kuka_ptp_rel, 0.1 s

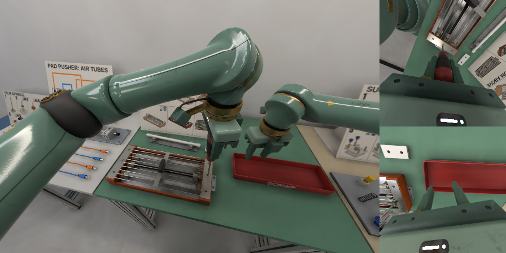R joints 101 66 -92 129 -125 108 31, 393 -272 101, 0 0 -100, -5 -100 0, 45. L joints 101 -7 -73 93 144 -136 -118, 367 -99 201, 0 1 -100, 100 0 0, 29. Torso joints 281. Base. Head -8 43. Camera 172 -11 472, 73 -10 -68, -13 -99 0

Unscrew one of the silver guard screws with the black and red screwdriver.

R: PTP_REL {A1 -0.01, A2 -0.04, A3 -0.01, A4 -0.06, A5 0.00, A6 0.00, A7 -0.02}
L: PTP_REL {A1 -0.21, A2 0.25, A3 -0.08, A4 0.45, A5 -0.15, A6 0.11, A7 0.08}
L: GRIP(0.0)
